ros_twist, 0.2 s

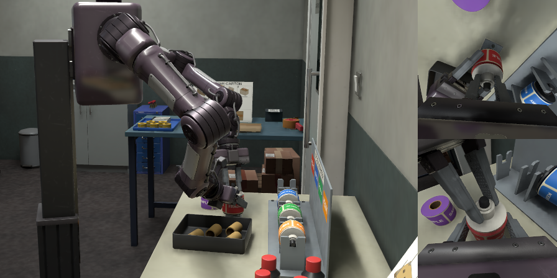R 421 -13 58, 65 55 -52, 65 -76 0, 67. L 419 -11 104, 1 -36 -93, 100 0 1, 27. Base. Camera -73 -1640 614, 24 95 -20, 97 -25 0

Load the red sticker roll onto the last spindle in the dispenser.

right_twist: {linear: {x: -0.002, y: 0.001, z: 0.001}, angular: {x: 0.00, y: 0.00, z: 0.00}}
right_gripper: {position: 0.058}
left_twist: {linear: {x: -0.001, y: 0.000, z: -0.022}, angular: {x: 0.00, y: 0.00, z: 0.00}}
left_gripper: {position: 0.001}
cmd_vel: {linear: {x: 0.000, y: 0.000}, angular: {z: 0.00}}
